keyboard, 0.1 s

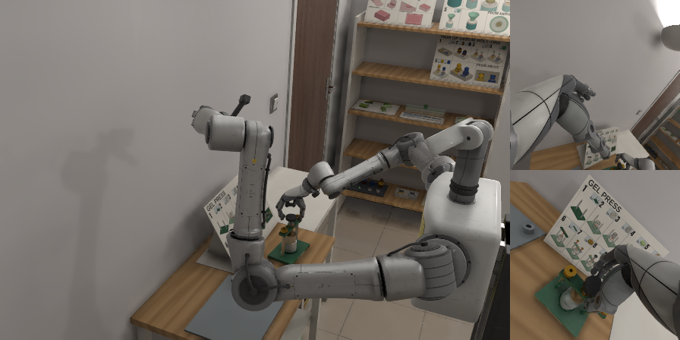R 173 1080 1775, 2 100 1, -96 1 29, 52, tips 13 16 134, 26 85 135, 6 85 135, -11 44 68. L -62 485 1258, 39 45 80, 85 16 -50, 104, tips 9 10 133, 25 -112 135, 7 -113 135, -11 -113 131. Base. Camera 1252, 1 44 90, 100 -3 0

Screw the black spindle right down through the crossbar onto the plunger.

R> w1 q7 ring 0 0 1
